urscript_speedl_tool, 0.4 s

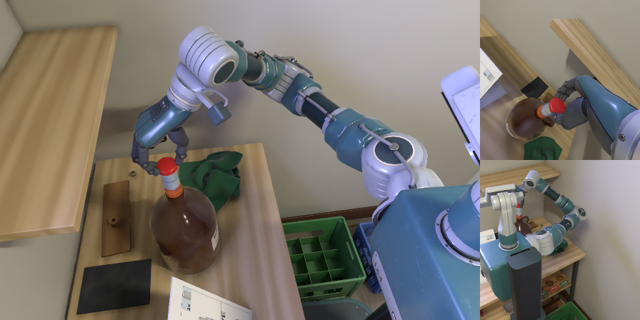R -146 477 381, -1 100 -2, -93 -2 -36, 30, tips 14 25 124, 24 69 125, 6 70 125, -10 43 56, -22 41 51. Base. Camera 1620, -1 78 63, 100 1 0

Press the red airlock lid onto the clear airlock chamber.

speedl(in_tool([-0.001, 0.004, -0.023, 0.00, 0.00, 0.00]), a=5)
rq_move(216)
set_thumb([-0.002, -0.020, 0.011])
set_index([0.000, 0.010, 0.003])
set_middle([0.000, 0.009, 0.005])
set_ring([0.000, 0.000, 0.000])
set_little([0.000, 0.000, 0.000])
set_base([0.000, 0.000, 0.000])
